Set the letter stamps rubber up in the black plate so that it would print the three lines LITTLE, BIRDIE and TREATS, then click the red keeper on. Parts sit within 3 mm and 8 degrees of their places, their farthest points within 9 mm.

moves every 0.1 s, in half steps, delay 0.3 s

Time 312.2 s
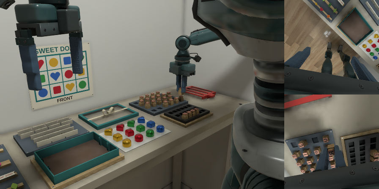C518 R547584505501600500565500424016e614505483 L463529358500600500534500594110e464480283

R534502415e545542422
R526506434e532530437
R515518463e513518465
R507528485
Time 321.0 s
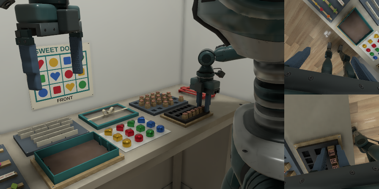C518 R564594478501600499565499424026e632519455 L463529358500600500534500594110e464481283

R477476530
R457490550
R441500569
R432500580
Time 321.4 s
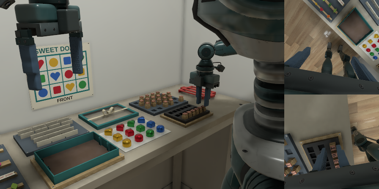C518 R563589479501600499565499424026e632517456 L463529358500600500534500594110e464481283

R430500584
R430500584e425510555
R430500584e421510547
R430500584e418510543
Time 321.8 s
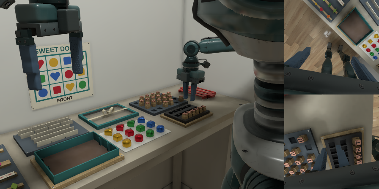C518 R550588494501600499565499424026e621519468 L463529358500600500534500594110e464481283

R430498584e414510536
R430498582
R432502580
R439506573
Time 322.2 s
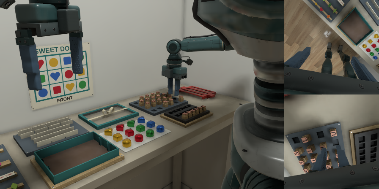C518 R536588512501600499565498424026e604521479 L463529358500600500534500594110e464480283

R455508550
R473506528
R489504509
hold
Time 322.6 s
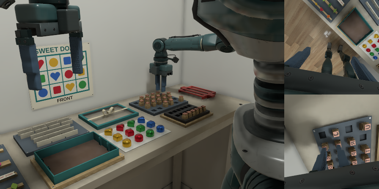C518 R524588527501600499565498424026e584523485 L463529358500600500534500594110e464481283

R500502500
hold
R500502500
R500510500
R500520500
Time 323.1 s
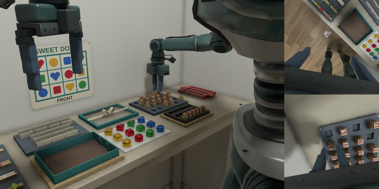C518 R521589530501600499565499424026e579524485 L463529358500600500534500594110e464481283

R500528500
R500528500
R500520500
R500510500
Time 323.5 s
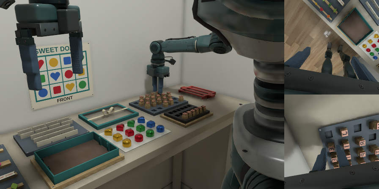C518 R521592530501600499565499424026e578524485 L463529358500600500534500594110e464481283

hold
hold
R498500500500500500473
hold
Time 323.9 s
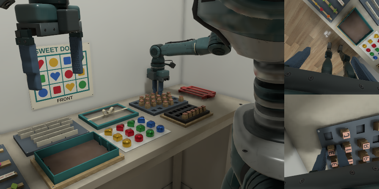C518 R521596530501600499565499424026e577526484 L463529358500600500534500594110e464481283

hold
hold
R502498500
R502488500
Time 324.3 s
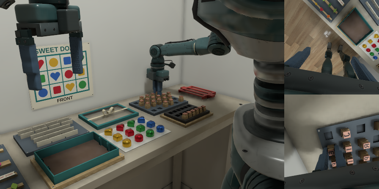C518 R520596530501600499565499424017e576526484 L463529358500600500534500594110e464481283

R500474500
R500454496
R503440488
R509452463
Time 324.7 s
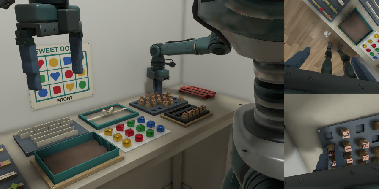C518 R521594530501600499565499424016e577525484 L463529358500600500534500594110e464481283

R516476435
R523494408
R528498396
R528502388e563508474
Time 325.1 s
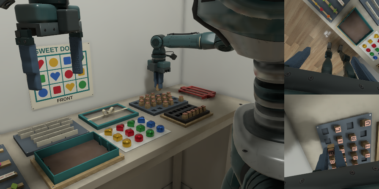C518 R522584525501600500565499424016e583522486 L463529358500600500534500594110e464481283

R526502388e555512469
R526502388
R526502388
R526502388
